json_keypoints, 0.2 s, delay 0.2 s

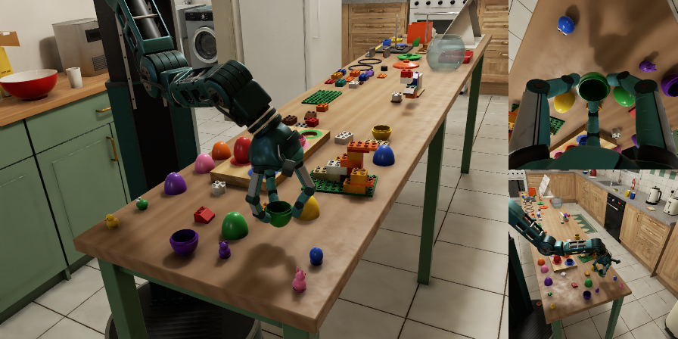R 508 321 71, 0 0 -100, -36 -93 0, 45, tips 0 -31 152, 27 16 152, -26 15 152. Base. Camera 1240 278 487, -91 1 -41, 4 100 -8
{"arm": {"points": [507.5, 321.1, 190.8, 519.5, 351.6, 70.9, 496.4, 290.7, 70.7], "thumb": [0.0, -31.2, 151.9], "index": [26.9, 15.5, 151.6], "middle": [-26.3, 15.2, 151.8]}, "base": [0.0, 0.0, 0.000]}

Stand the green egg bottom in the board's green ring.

{"arm": {"points": [409.5, 348.6, 222.2, 414.4, 372.6, 102.1, 404.6, 323.2, 102.4], "thumb": [0.0, -23.1, 149.6], "index": [16.3, 9.3, 147.7], "middle": [-15.8, 9.0, 148.0]}, "base": [-0.2, 0.0, 0.000]}
